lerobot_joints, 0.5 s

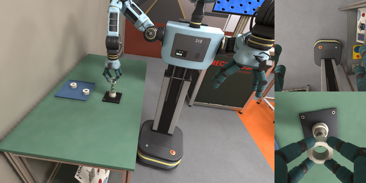R joints 17 129 -40 135 -72 52 109, 289 -406 141, 0 0 -100, 0 100 0, 15, tips 19 -14 129, 19 17 130, -19 13 129, -19 -16 131. L joints 129 15 -117 57 -51 98 -54, 546 123 381, 0 0 -100, 0 -100 0, 112, tips 19 66 131, 19 -66 131, -19 -66 131, -19 66 131. Torso joints 743. Base. Camera 1041 -117 627, -81 -14 -58, -24 97 10
{"right_j1.pos": 16.7, "right_j2.pos": 129.5, "right_j3.pos": -39.9, "right_j4.pos": 134.9, "right_j5.pos": -71.6, "right_j6.pos": 52.3, "right_j7.pos": 109.0, "right_grip.pos": 13, "right_thumb_x.pos": 19.1, "right_thumb_y.pos": -13.9, "right_thumb_z.pos": 129.3, "right_index_x.pos": 18.6, "right_index_y.pos": 17.1, "right_index_z.pos": 130.1, "right_middle_x.pos": -18.6, "right_middle_y.pos": 13.1, "right_middle_z.pos": 129.2, "right_ring_x.pos": -18.6, "right_ring_y.pos": -16.2, "right_ring_z.pos": 130.6, "left_j1.pos": 128.7, "left_j2.pos": 14.9, "left_j3.pos": -117.5, "left_j4.pos": 57.3, "left_j5.pos": -50.8, "left_j6.pos": 98.3, "left_j7.pos": -54.0, "left_grip.pos": 100, "left_thumb_x.pos": 18.6, "left_thumb_y.pos": 66.1, "left_thumb_z.pos": 131.0, "left_index_x.pos": 18.6, "left_index_y.pos": -66.1, "left_index_z.pos": 131.0, "left_middle_x.pos": -18.6, "left_middle_y.pos": -66.1, "left_middle_z.pos": 131.0, "left_ring_x.pos": -18.6, "left_ring_y.pos": 66.1, "left_ring_z.pos": 131.0, "t1.pos": 742.7, "forward.pos": 0.0, "left.pos": 0.0, "turn_left.pos": 0.0}

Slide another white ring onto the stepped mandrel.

{"right_j1.pos": 8.1, "right_j2.pos": 123.6, "right_j3.pos": -40.4, "right_j4.pos": 133.5, "right_j5.pos": -82.4, "right_j6.pos": 46.3, "right_j7.pos": 116.0, "right_grip.pos": 0, "right_thumb_x.pos": 18.5, "right_thumb_y.pos": -9.6, "right_thumb_z.pos": 127.7, "right_index_x.pos": 18.6, "right_index_y.pos": 3.1, "right_index_z.pos": 125.0, "right_middle_x.pos": -17.6, "right_middle_y.pos": 6.0, "right_middle_z.pos": 126.2, "right_ring_x.pos": -18.6, "right_ring_y.pos": -0.9, "right_ring_z.pos": 124.8, "left_j1.pos": 128.7, "left_j2.pos": 14.9, "left_j3.pos": -117.5, "left_j4.pos": 57.2, "left_j5.pos": -50.8, "left_j6.pos": 98.3, "left_j7.pos": -54.0, "left_grip.pos": 100, "left_thumb_x.pos": 18.6, "left_thumb_y.pos": 66.1, "left_thumb_z.pos": 131.0, "left_index_x.pos": 18.6, "left_index_y.pos": -66.1, "left_index_z.pos": 131.0, "left_middle_x.pos": -18.6, "left_middle_y.pos": -66.1, "left_middle_z.pos": 131.0, "left_ring_x.pos": -18.6, "left_ring_y.pos": 66.1, "left_ring_z.pos": 131.0, "t1.pos": 742.7, "forward.pos": 0.0, "left.pos": 0.0, "turn_left.pos": 0.0}
